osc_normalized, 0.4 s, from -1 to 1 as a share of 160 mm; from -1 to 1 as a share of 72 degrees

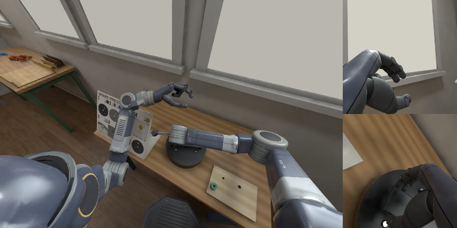R 442 75 954, -9 -2 -100, 99 14 -9, 55, tips 14 12 124, 23 82 125, 6 82 125, -10 43 56, -22 42 51. L 468 36 1248, -1 -92 -39, -55 33 -77, 30, tips 15 -24 125, 23 -69 125, 6 -69 125, -10 -40 66, -22 -39 60. Base. Camera 111 19 1556, 65 15 -74, 23 -97 0

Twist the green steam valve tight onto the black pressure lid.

[0.028, -0.269, 0.114, 0.003, -0.013, 0.175, -0.32, 0.007, -0.017, -0.001, 0.000, 0.013, 0.000, 0.000, 0.014, 0.000, 0.002, -0.019, 0.051, 0.002, -0.014, 0.029, 0.000, -0.001, 0.001, 0.000, 0.000, 0.000, 0.38, 0.000, 0.000, 0.000, 0.000, 0.000, 0.000, 0.000, 0.000, 0.000, 0.000, 0.000, 0.000, 0.000, 0.000, 0.000, 0.000, 0.000, 0.000]
